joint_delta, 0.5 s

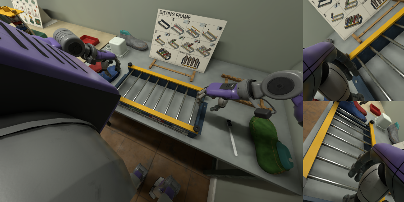R joints 103 33 -96 99 100 -48 -31, 449 18 145, 0 0 -100, 0 100 0, 34, tips 15 22 124, 23 71 125, 7 71 125, -10 40 66. L joints -36 56 54 122 65 -56 10, 326 474 145, 0 0 -100, -100 -10 0, 34, tips 15 -23 124, 24 -72 126, 7 -72 126, -10 -40 66. Torso joints 466. Base. Head 40 57. Camera 123 45 540, 41 35 -84, 65 -76 0

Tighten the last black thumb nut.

R498495501490504498494501t500499500i500500500m500500500r500500500 L503507494494500502502500t500500500i500500500m500500500r500500500 B427478501
